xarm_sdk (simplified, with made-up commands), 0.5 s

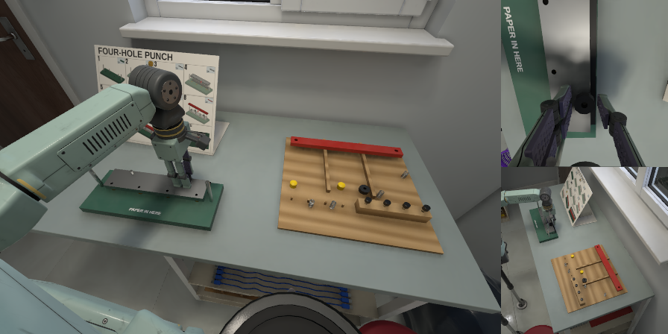R 497 357 66, 0 0 -100, 97 26 0, 36. Base. Camera 228 35 505, 62 30 -73, 43 -90 0
arm.set_servo_cartesian([497.4, 357.2, 66.3, -179.8, 0.0, 104.9])
arm.set_gripper_position(255)
base.move(0.0, 0.0, 0.0)

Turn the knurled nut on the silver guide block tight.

arm.set_servo_cartesian([497.6, 357.2, 66.8, -179.8, -0.1, 166.2])
base.move(-0.2, 0.1, 0.0)
